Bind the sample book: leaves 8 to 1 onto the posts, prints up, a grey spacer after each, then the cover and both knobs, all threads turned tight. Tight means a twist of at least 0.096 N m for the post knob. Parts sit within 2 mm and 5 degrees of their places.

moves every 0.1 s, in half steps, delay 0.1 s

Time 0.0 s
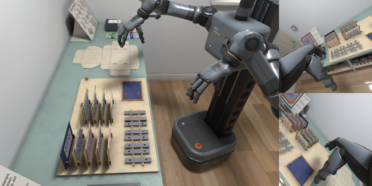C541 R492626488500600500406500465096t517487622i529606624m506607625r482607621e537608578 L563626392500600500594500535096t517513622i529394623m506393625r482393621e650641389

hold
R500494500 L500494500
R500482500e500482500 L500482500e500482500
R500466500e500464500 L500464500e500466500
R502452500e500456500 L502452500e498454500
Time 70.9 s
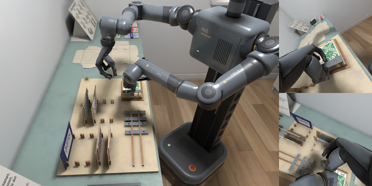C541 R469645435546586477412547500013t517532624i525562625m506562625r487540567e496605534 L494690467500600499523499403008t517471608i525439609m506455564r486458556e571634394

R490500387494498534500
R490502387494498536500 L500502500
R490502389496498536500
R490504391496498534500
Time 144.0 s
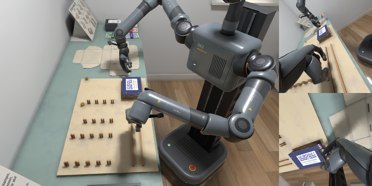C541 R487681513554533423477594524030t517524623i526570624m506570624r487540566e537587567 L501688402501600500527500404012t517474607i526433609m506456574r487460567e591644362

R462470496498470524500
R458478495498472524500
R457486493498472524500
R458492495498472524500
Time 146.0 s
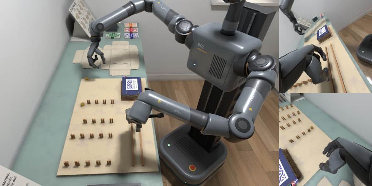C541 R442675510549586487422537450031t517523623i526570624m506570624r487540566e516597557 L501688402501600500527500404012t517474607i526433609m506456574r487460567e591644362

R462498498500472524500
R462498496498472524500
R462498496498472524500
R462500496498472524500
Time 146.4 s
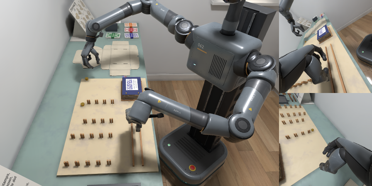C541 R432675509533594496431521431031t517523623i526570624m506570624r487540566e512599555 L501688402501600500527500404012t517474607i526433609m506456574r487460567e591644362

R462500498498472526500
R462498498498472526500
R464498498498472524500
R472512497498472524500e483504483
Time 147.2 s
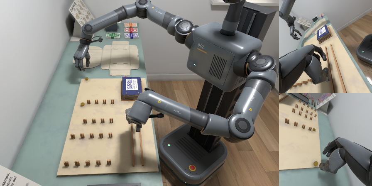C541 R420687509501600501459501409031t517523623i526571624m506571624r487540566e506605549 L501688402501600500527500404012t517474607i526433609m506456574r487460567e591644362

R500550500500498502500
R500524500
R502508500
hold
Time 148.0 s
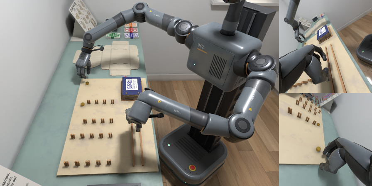C541 R420694509500600500460500408031t517523623i526571624m506571624r487540566e504608548 L501688402501600500527500404012t517474607i526433609m506456574r487460567e591644362

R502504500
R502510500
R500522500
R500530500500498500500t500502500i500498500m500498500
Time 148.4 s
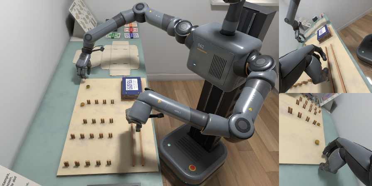C541 R420697509500600500460500408031t517523623i526571624m506571624r487540566e504609548 L501688402501600500527500404012t517474607i526433609m506456574r487460567e591644362

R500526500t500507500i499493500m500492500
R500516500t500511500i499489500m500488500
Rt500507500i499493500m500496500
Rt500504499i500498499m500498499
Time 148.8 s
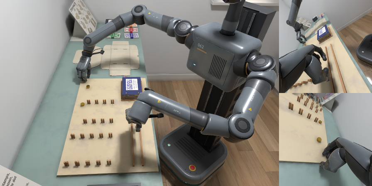C541 R420701509500600500461500408013t517532623i525562625m506561625r487540566e503611547 L501688402501600500527500404012t517474607i526433609m506456574r487460567e591644362

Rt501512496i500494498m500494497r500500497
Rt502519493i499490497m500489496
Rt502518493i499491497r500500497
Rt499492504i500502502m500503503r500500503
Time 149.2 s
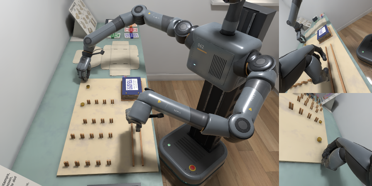C541 R420701509500600500461500408000t518545619i524556623m506554621r487540564e503611547 L501688402501600500527500404012t517474607i526433609m506456574r487460567e591644362

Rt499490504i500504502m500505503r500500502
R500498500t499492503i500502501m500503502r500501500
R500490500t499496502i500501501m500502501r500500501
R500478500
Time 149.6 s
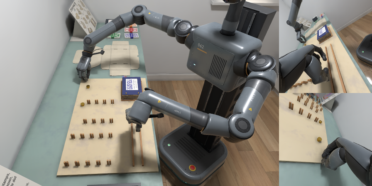C541 R420700509500600500461500408005t517536623i525558624m506557624r487541565e503611547 L501688402501600500527500404012t517474607i526433609m506456574r487460567e591644362

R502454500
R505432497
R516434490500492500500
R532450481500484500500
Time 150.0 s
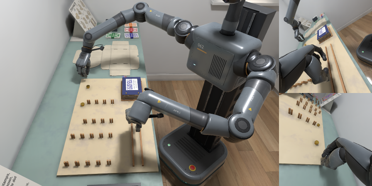C541 R421688508500600500463500407007t516535624i525558625m506559625r487540567e506605550 L501688402501600500527500404012t517474607i526433609m506456574r487460567e591644362

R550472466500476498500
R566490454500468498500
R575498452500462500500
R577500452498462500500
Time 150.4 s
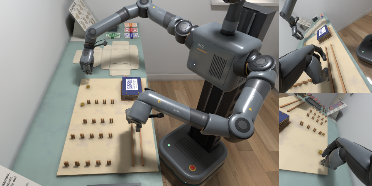C541 R435684499500600501485501401007t516535624i525558625m506559625r487540567e510601554 L501688402501600500527500404012t517474607i526433609m506456574r487460567e591644362

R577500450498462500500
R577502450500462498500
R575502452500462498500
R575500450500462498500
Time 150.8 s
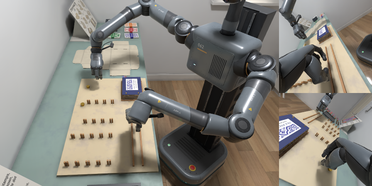C541 R451685488500600500514500401007t516535624i525558625m506559625r487540567e512600555 L501688402501600500527500404012t517474607i526433609m506456574r487460567e591644362

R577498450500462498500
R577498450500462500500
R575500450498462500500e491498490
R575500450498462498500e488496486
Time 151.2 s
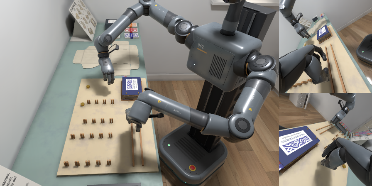C541 R466684478500600501538501408007t516535624i525558625m506559625r487540567e511599554 L501688402501600500527500404012t517474607i526433609m506456574r487460567e591644362

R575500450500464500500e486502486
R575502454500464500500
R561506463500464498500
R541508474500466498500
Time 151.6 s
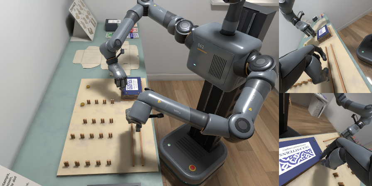C541 R483685467500600500565500424007t516535624i525558625m506559625r487540567e508601550 L501688402501600500527500404012t517474607i526433609m506456574r487460567e591644362

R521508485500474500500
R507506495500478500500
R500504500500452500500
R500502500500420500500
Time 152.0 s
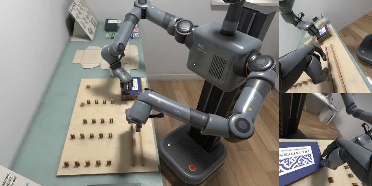C541 R486686465500600501579500438007t516535624i525558625m506559625r487540567e503604546 L501688402501600500527500404012t517474607i526433609m506456574r487460567e591644362

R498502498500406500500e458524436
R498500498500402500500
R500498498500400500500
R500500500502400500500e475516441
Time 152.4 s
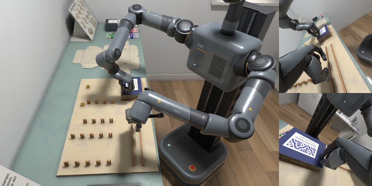C541 R486687465501600500599499514007t516535624i525558625m506559625r487540567e495609533 L501688402501600500527500404012t517474607i526433609m506456574r487460567e591644362

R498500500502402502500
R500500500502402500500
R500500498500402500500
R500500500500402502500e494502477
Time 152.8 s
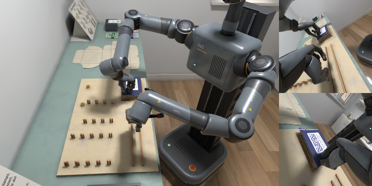C541 R486687465501600500563499578007t516535624i525558625m506559625r487540567e492612523 L501688402501600500527500404012t517474607i526433609m506456574r487460567e591644362

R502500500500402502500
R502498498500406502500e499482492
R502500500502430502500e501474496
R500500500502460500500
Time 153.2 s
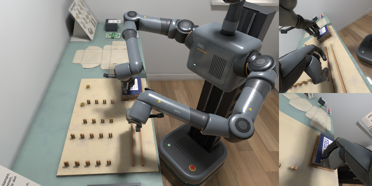C541 R486686465500600500507500600007t516535624i525558625m506559625r487540567e492609521 L501688402501600500527500404012t517474607i526433609m506456574r487460567e591644362

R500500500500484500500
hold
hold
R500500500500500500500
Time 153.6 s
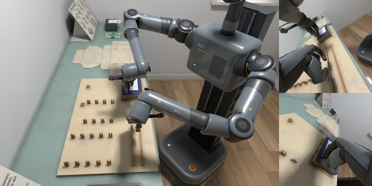C541 R486686465500600501495499600007t516535624i525558625m506559625r487540567e492608521 L501688402501600500527500404012t517474607i526433609m506456574r487460567e591644362

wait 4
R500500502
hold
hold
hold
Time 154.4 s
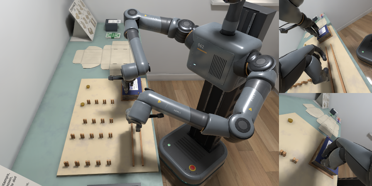C541 R486687465500600501495499600007t516535624i525558625m506559625r487540567e492608522 L501688402501600500527500404012t517474607i526433609m506456574r487460567e591644362

R500494500t500496500i500505500m500504500
R500488500t500490500i501510500m500510500
R500480500t500489500i501511500m500511500
R500476500500502500500e504476503
R491482505500512500500e503474494
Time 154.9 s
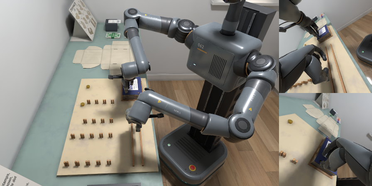C541 R486683465500600501495499600027t516525624i525568625m506569625r487540567e492606522 L501688402501600500527500404012t517474607i526433609m506456574r487460567e591644362

R481492507500524500500e502482498
R472498510500530500500e501496504
R469500513500536500500e501504506
R467500513500538500500e500500500
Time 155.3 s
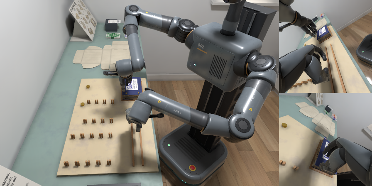C541 R480682467500600501518499598031t516523624i526570625m506570625r487540567e493604522 L501688402501600500527500404012t517474607i526433609m506456574r487460567e591644362

R468500511500536500500e500504502
R470500511500536500500e500504502
R469500513500538500500
R467498513500538500500
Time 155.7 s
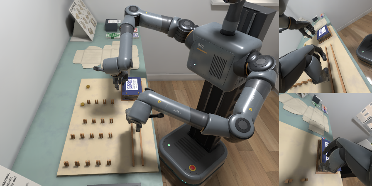C541 R473682470500600501545499589031t516523624i526570625m506571625r487540567e493604523 L501688402501600500527500404012t517474607i526433609m506456574r487460567e591644362

R467500513500538500500
R467500513500538500500
R467500513500536500500
R468498511500536500500
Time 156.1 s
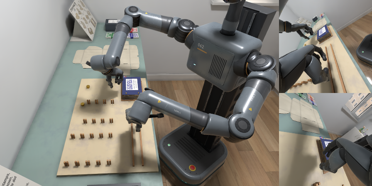C541 R466682473501600501569499573031t516523624i526570625m506571625r487540567e493606523 L501688402501600500527500404012t517474607i526433609m506456574r487460567e591644362

R470498511500538500500
R469500513502538502500
R467500513502538502500
R467500513500536500500e501498496
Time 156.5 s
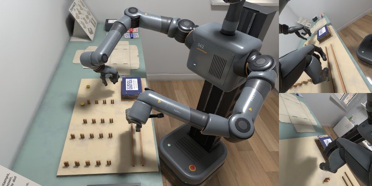C541 R460682475500600501585499553031t516523624i526570625m506571625r487540567e492607523 L501688402501600500527500404012t517474607i526433609m506456574r487460567e591644362

R467500513500536500500
R467498513500538500500
R469500513500538500500
R467500513500536502500
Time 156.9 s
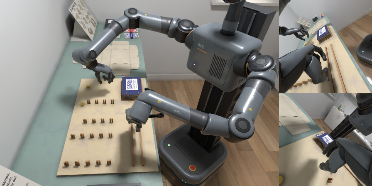C541 R452682479501600501597499523031t516523624i526570625m506571625r487540567e492608522 L501688402501600500527500404012t517474607i526433609m506456574r487460567e591644362

R468500511500536502500
R469500513500538500500
R469500513500538500500
R467498513500538500500
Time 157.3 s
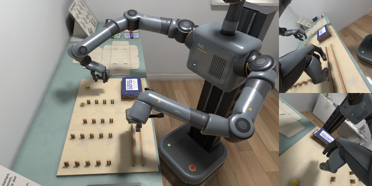C541 R445682481501600501600499494031t516523624i526570625m506571625r487540567e492610521 L501688402501600500527500404012t517474607i526433609m506456574r487460567e591644362

R467498513500538500500
R467500513500536502500
R467500513500536502500
R469500513500538500500
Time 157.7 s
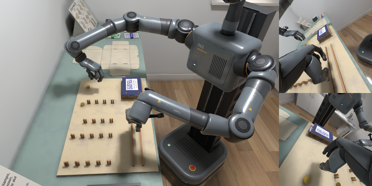C541 R439682484500600501595500470031t516523624i526570625m506571625r487540567e491612519 L501688402501600500527500404012t517474607i526433609m506456574r487460567e591644362

R470500511500538500500
R468500511500538502500
R467498513500538502500
R469500513500536500500
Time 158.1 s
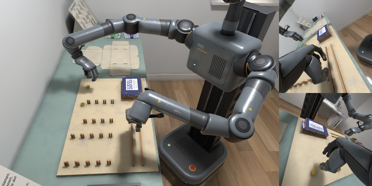C541 R431682487501600501580500441031t516523624i526570625m506571625r487540567e491614518 L501688402501600500527500404012t517474607i526433609m506456574r487460567e591644362

R472502512500536500500
R478514509500536500500
R487530506500534502500e503502521
R493544503500526502500e503508519
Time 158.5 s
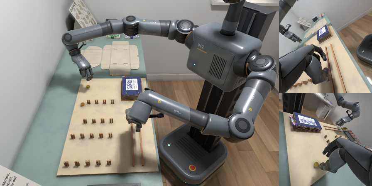C541 R426684488501600501564500423031t516523624i526570625m506571625r487540567e491616519 L501688402501600500527500404012t517474607i526433609m506456574r487460567e591644362

R500552502500514502500e501516506
R500544498498506500500
R500526498
hold
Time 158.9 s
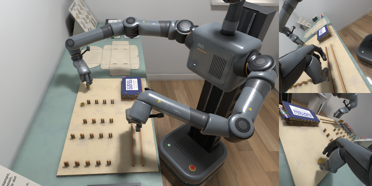C541 R426694489501600500556500417031t516523624i526570625m506571625r487540567e491620518 L501688402501600500527500404012t517474607i526433609m506456574r487460567e591644362

R500500500
hold
hold
hold
